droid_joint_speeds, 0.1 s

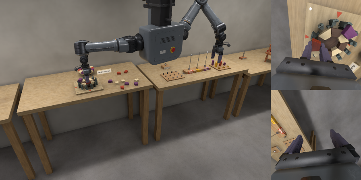R joints -17 139 -123 127 39 20 5, -111 -576 1108, 0 0 -100, -94 34 0, 94. L joints 97 76 -118 98 -69 -1 11, 406 496 965, 0 0 -100, 98 -18 0, 29. Torso joints 512. Base. Camera -1149 907 1782, 74 -44 -51, -52 -86 -2

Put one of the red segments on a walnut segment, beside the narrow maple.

[0.00, 0.00, 0.01, 0.00, 0.00, 0.00, 0.00, 0.00, -0.13, -0.06, -0.03, -0.05, 0.15, -0.02, 0.01, 0.78, 0.000, 0.000, 0.000, 0.00]
